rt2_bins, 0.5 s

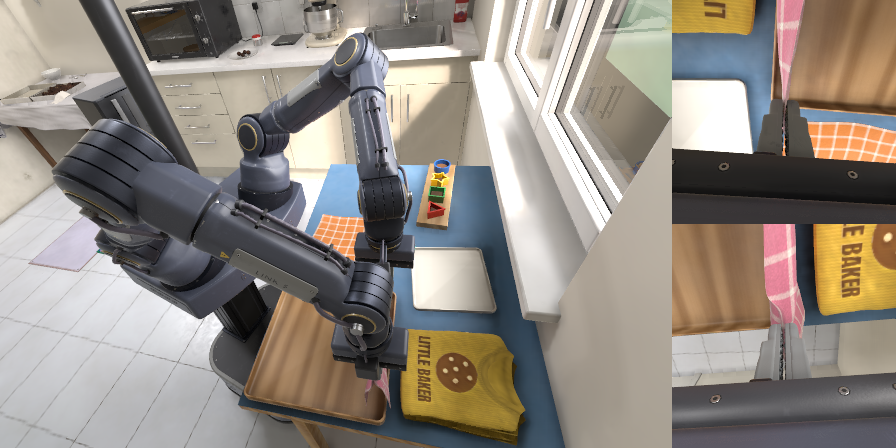R 559 -179 143, 1 0 -100, 95 30 1, 2. L 503 6 143, 1 1 -100, -95 -30 -1, 2. Base. Camera 679 -377 716, -43 59 -68, 86 49 -12

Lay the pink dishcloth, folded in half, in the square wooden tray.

0 94 117 91 142 89 126 255 94 118 91 140 90 126 244 128 128 128
